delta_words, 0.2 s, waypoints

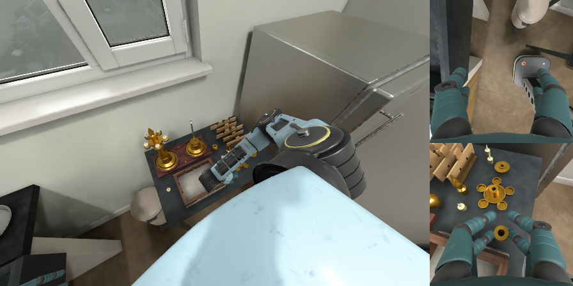R 84 691 303, 46 74 48, 72 0 -69, 16, tips 18 -16 131, 19 17 131, -19 17 131, -19 -18 131. L -483 555 -130, 0 100 0, 73 0 68, 112, tips 19 66 131, 19 -66 131, -19 -66 131, -19 66 131. Base. Head -43 55. Camera 765, 0 82 58, 100 0 0

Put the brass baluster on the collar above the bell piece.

R down 2 tipaway 0 close 8t500504499i500493497m500491497r500507498 L right 0 B500500500
